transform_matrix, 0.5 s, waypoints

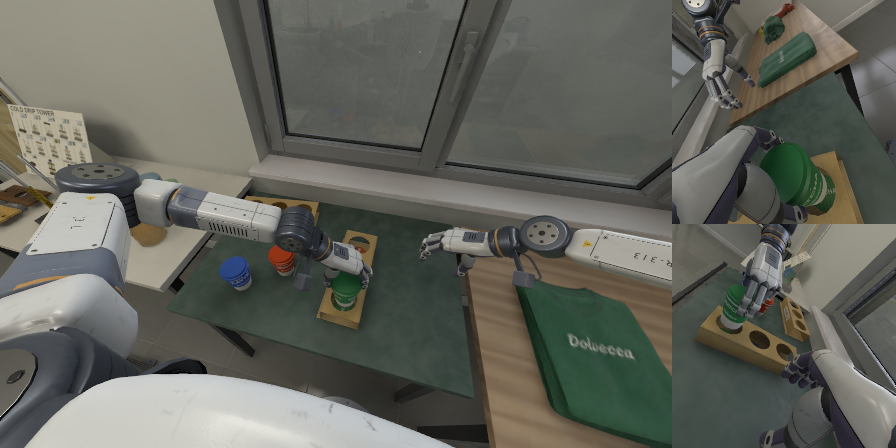R 505 -149 896, 3 13 -99, 26 96 14, 73, tips 15 3 125, 21 91 126, 4 91 125, -13 91 122, -27 93 108. L 399 76 867, -1 0 -100, -31 95 0, 70, tips 15 -5 125, 23 -92 126, 6 -88 125, -10 -43 56, -22 -42 51. Base. Camera 126 22 1396, 65 19 -74, 28 -96 0
right matrix: -0.966 0.257 0.035 0.505 0.259 0.957 0.133 -0.149 0.001 0.138 -0.990 0.896; gripper: 0.073; thumb: 0.015 0.003 0.125; index: 0.021 0.091 0.126; middle: 0.004 0.091 0.125; ring: -0.013 0.091 0.122; little: -0.027 0.093 0.108
left matrix: -0.950 -0.313 -0.005 0.399 -0.313 0.950 -0.004 0.076 0.006 -0.002 -1.000 0.867; gripper: 0.070; thumb: 0.015 -0.005 0.125; index: 0.023 -0.092 0.126; middle: 0.006 -0.088 0.125; ring: -0.010 -0.043 0.056; little: -0.022 -0.042 0.051
base: 0.000 0.000 0.000

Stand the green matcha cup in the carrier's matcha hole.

right gripper: 0.072; ring: -0.013 0.091 0.121
left matrix: -0.950 -0.313 -0.005 0.402 -0.312 0.950 -0.004 0.080 0.006 -0.002 -1.000 0.825; gripper: 0.055; thumb: 0.015 -0.017 0.124; index: 0.024 -0.086 0.126; middle: 0.006 -0.079 0.124
